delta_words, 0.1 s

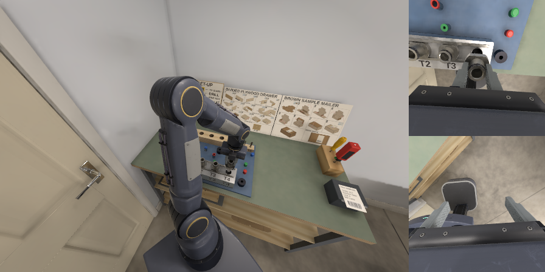R 503 401 -57, 0 100 0, 59 0 -80, 110. L 134 585 396, 0 100 0, 95 0 -32, 32. Base. Head 54 45. Camera 1597, 0 71 71, 100 0 0

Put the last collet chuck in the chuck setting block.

R right 0 L right 1 down 5 close 32 B500500500 E499500
